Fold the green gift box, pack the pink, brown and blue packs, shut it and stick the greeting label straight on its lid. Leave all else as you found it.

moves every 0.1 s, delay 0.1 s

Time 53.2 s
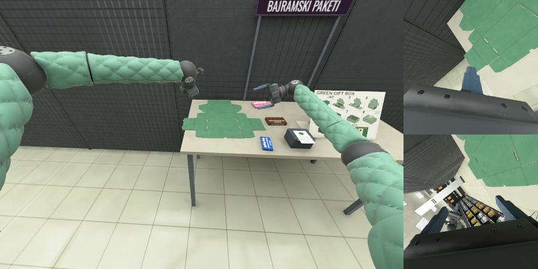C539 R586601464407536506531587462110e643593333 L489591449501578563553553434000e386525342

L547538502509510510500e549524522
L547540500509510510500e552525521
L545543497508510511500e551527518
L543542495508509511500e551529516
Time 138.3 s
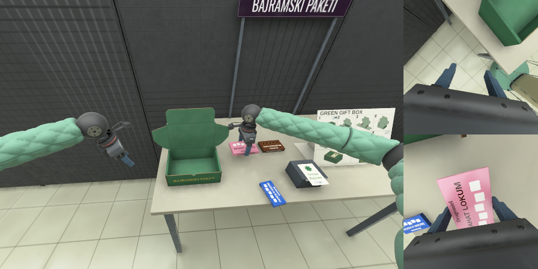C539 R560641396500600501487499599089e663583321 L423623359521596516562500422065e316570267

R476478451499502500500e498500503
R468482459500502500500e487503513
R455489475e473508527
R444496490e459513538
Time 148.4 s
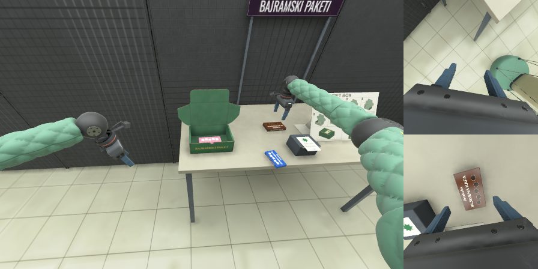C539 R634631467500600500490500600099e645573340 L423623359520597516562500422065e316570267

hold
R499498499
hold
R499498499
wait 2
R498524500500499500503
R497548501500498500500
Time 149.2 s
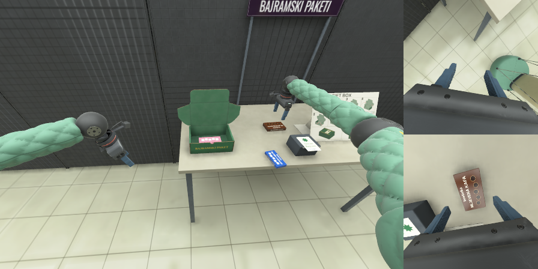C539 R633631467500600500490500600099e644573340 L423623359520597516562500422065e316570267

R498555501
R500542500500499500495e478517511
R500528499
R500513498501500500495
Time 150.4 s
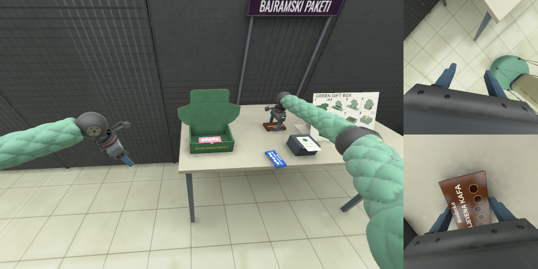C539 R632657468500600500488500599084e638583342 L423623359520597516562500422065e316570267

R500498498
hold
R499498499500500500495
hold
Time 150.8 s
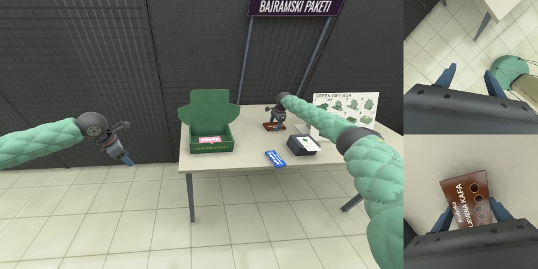C539 R633656468500600500488500599080e638583342 L423623359520597516562500422065e316570267

R500498499500500500495
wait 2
R500498498500500500505
R500496498
R499483498
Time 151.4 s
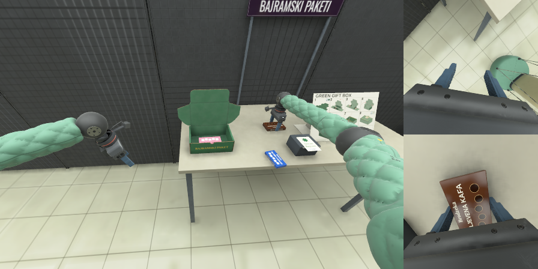C539 R633656468500600500488500599078e638583342 L423623359521597516562500422065e316570267

R497469498
R485468494
R471476489
R454485485500501500500e499499501
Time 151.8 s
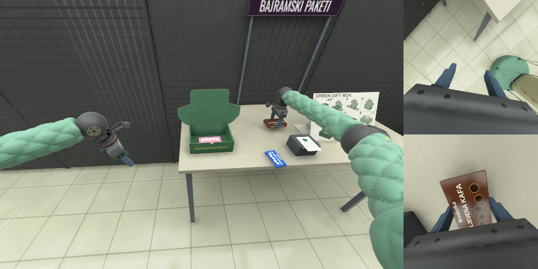C539 R630648467500600500488500599078e641580340 L423623359520597516562500422065e316570266

R444492482
R439495481
R439495480499501501500
R439494479e488507507
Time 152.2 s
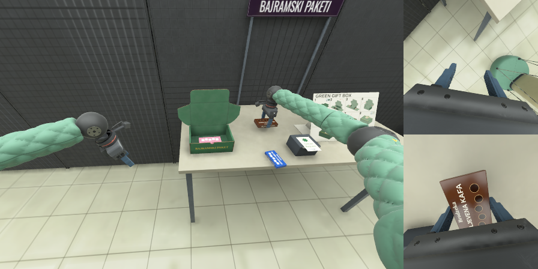C539 R609644461500600501489499599078e645580338 L423623359521597516562500422065e316570267

R443493476500501500500e490504507
R452488467500501500500e500502499
R465482458e510502491
R476478449e518500485
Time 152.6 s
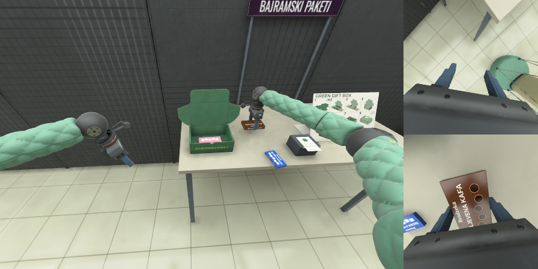C539 R585641450501600501491499600078e645581337 L423623359521596516562500422065e316570266

R479476446e519496485
R476477450499501501500
R468481459
R456490475
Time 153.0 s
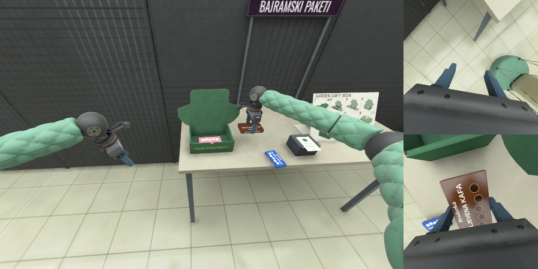C539 R574632430500600501491499600078e654579331 L423623359521596516562500422065e316570267

R443496489
R438500498e460507531
R436499499e457507531
R438498499e455507530
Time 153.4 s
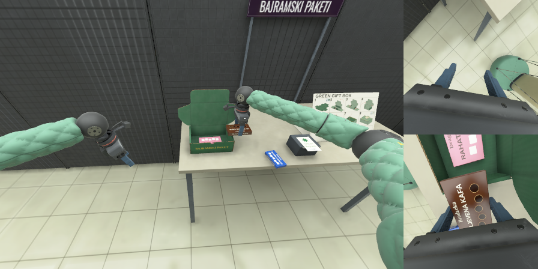C539 R552630423500600500492500600078e646581337 L423623359521597516562500422065e316570267

R438500498e454508528
R444499499e456506525
R453499499
R466499499
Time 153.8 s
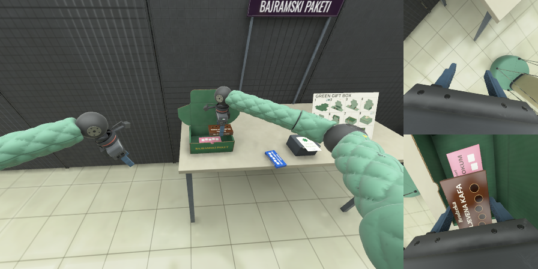C539 R527631423500600500492500600078e629583348 L423623359521596516562500422065e317570267

R480499499
R491498499
hold
hold
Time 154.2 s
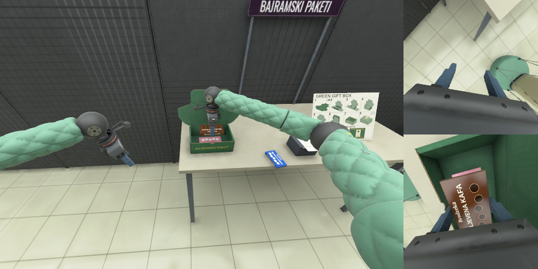C539 R517631423500600500492500600078e621584352 L424623359521596516562500422065e317570267

hold
hold
hold
R502498499
hold
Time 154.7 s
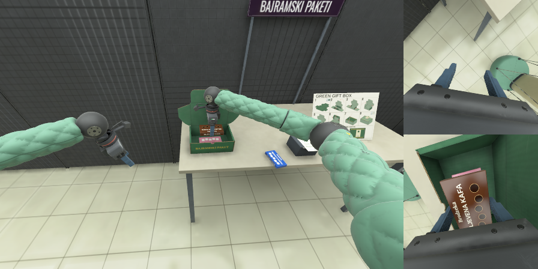C539 R516631423500600500492500600078e621584352 L423623359521596516562500422065e317570267

R502498499
hold
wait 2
R502515500
R503532501
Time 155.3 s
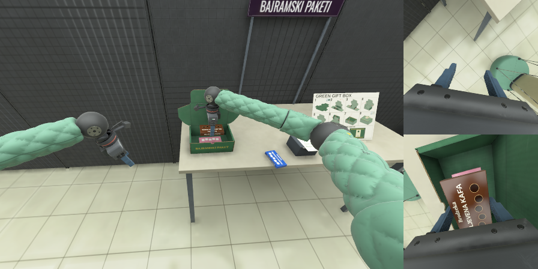C539 R517631423500600500492500600078e622584352 L423623359521596516562500422065e317570267

R503539501
R501534500
R500525498
R501516498501500500500e494506501
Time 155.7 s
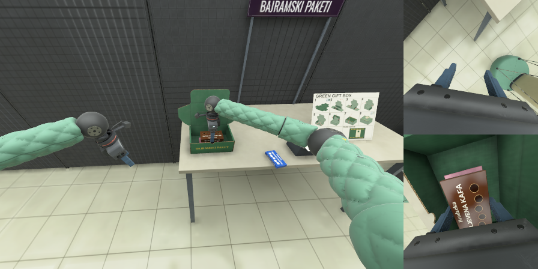C539 R517645423500600499492501600078e621591350 L423623359521596516562500422065e317570267

R501507499
R501503499500500500518
hold
hold
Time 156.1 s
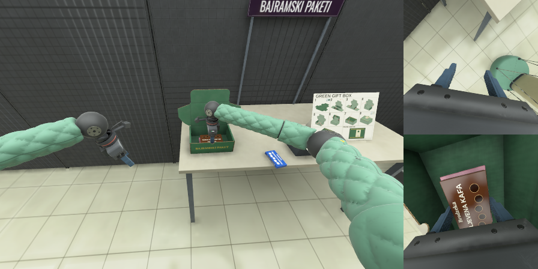C539 R517650423500600500492500600078e621592350 L423623359521596516562500422065e317570267

hold
hold
hold
R501478499
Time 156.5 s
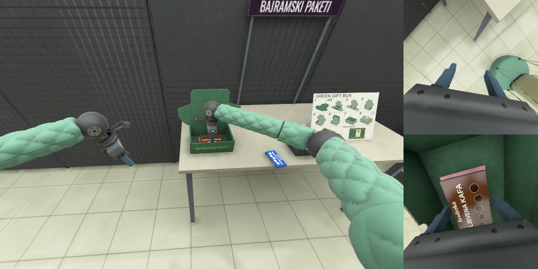C539 R517650423500600500492500600096e621592350 L423623359521596516562500422065e317570267

R501458498
R501447498
R505452497500501500500
R525469499500506500500
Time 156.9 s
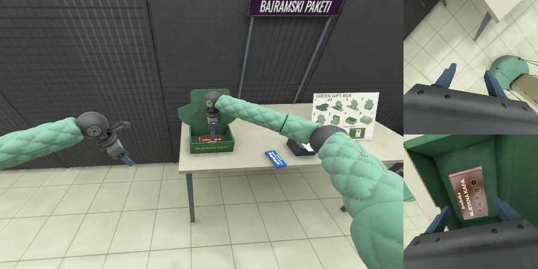C539 R517634423500600500492500600096e622587351 L423623359521596516562500422065e317570267

R548487499500511500500e529494486
R561497498500514500500e537496480
R561497498500514500500e535497479
R560497498500514500500e533499478
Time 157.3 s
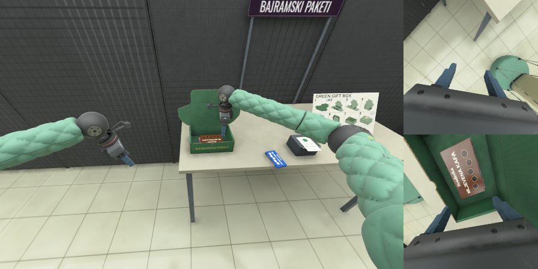C539 R536629423500600500508500600096e634583345 L423623359521596516562500422065e317570267

R560497498500515500500e532498477
R558498496500515500500e530498477
R558498494500516500496e530498475
R552500486500520500500e529499474
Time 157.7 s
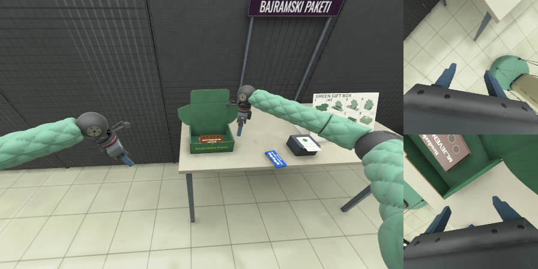C539 R561628422500600501529499596096e649581334 L423623359521596516562500422065e317570267

R546501478500524500495
R540502473500525500495
R539501471500526500495
R538502470499526500496
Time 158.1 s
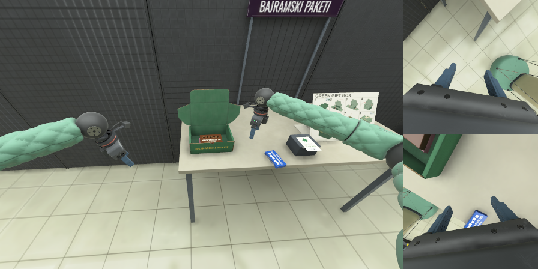C539 R579629413500600501560499580086e663580321 L423623359521596516562500422065e316570267

R538502470499526500495
R539502469500527500500
R537501471500526500497
R535502473500524500500
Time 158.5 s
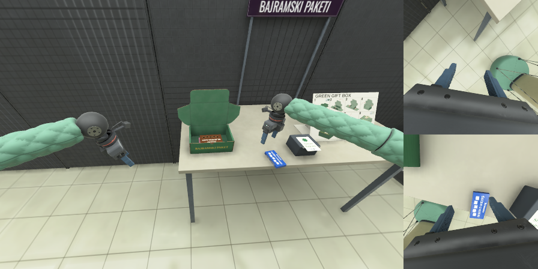C539 R593630403500600500583500556081e675578306 L423623359521596516562500422065e316570267

R529501476500520500500e515491476
R521501482500515500500
R512499490500509500500
R505499495500504500500
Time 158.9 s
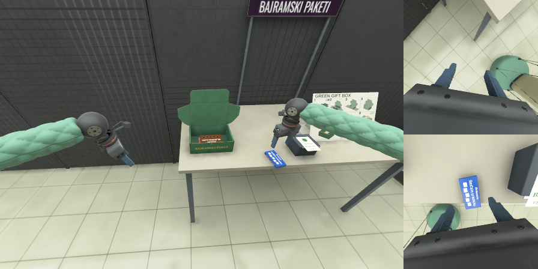C539 R606632393500600501596500527078e683574293 L423623360520597516562500422065e316570268

hold
hold
hold
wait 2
R499498499
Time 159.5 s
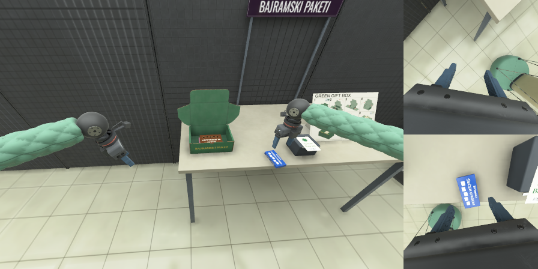C539 R607632392500600501597500526078e684574292 L423623359520597516562500422065e316570268

hold
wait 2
R498524499500501500500
R496549498499501500497
R496555498
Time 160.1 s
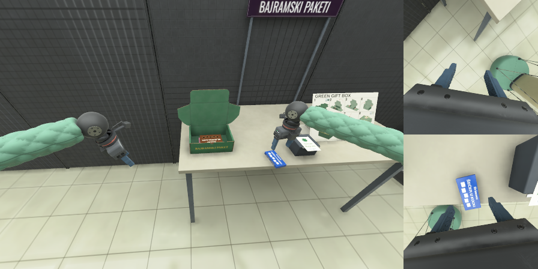C539 R607638392500600500597500525078e684575292 L423623360520596516562500422065e316570268

R498542499
R500526498501501500495
R500516498
R500507499501500500495
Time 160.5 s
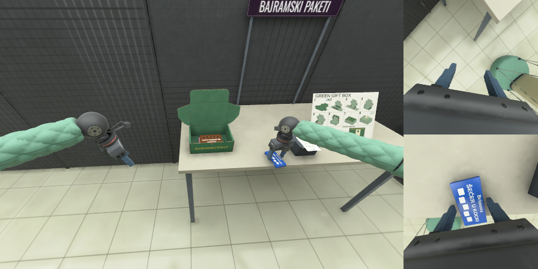C539 R606654392500600499597500524070e682581292 L423623359520597516562500422065e316570267

R499504499
R499501500500500500495
Re497500506
R500498499500500500495
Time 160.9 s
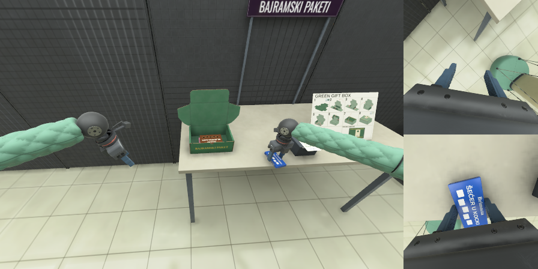C539 R606657392500600500597500524060e682582293 L423623360520597516562500422065e316570268

hold
hold
hold
R499483500500500500495
R498469501500499500500
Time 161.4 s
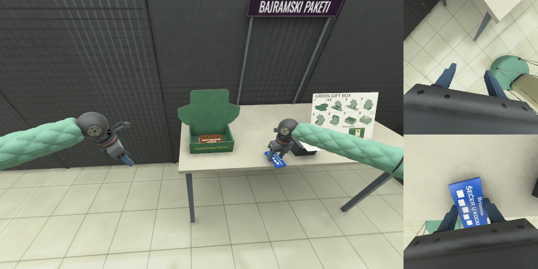C539 R606657392500600500597500524059e682581293 L423623359520597516562500422065e316570268

R491464506500493500500
R481470513500487500500
R470477522500480500500
R464481528500475500500
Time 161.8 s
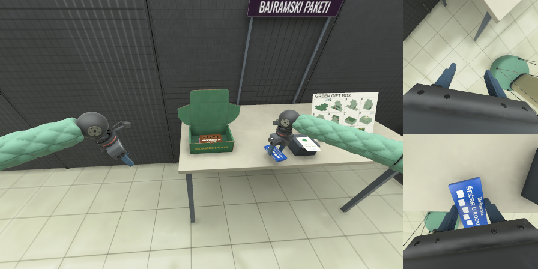C539 R602645395500600500594500533059e681580296 L423623360520597516562500422065e316570268

R461483530500473500500
R460482530500472500500e469505543
R462482528501472500500e468501542
R461482529501472500500e465502542
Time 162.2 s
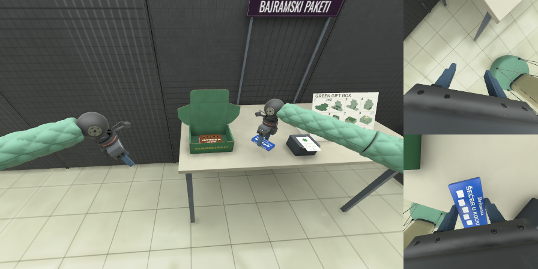C539 R587638407500600499575501566059e670582312 L423623359520597516562500422065e316570267

R460483529501472500500e463502541
R458484528500473500500e461500541
R454488520500476500500e462500537
R447493512501480500500
